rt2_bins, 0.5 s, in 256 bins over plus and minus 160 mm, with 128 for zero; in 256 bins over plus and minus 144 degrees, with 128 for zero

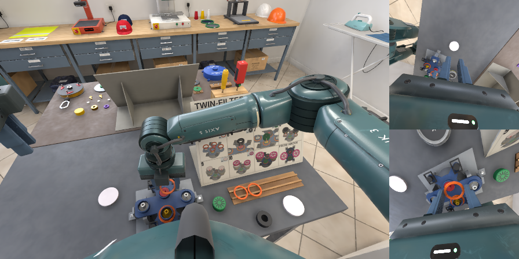R 348 80 110, -1 0 -100, 6 -100 0, 47. L 325 332 318, 0 0 -100, 91 42 0, 17. Base. Head 0 45. Camera 111 1 570, 71 0 -70, 0 -100 0

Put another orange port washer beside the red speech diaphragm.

0 127 136 110 128 128 131 154 128 128 128 128 128 128 215 128 128 128 128 128
